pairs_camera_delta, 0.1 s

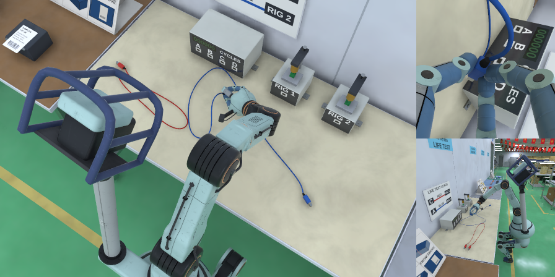R 68 -165 1515, -44 -45 78, 12 -89 -44, 7, tips 0 -18 150, 3 5 142, -8 6 146. Base. Camera 1355, -2 -45 -89

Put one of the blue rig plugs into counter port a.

position x=-27 y=-42 z=+20 rotation rx=+13.3 ry=+1.5 rz=-2.6 grip=-7 thumb thumb_x=+0 thumb_y=+13 thumb_z=-5 index index_x=-6 index_y=-7 index_z=-5 middle middle_x=+7 middle_y=-5 middle_z=-4 | base forward=+0 left=+0 turn_left=+0.0
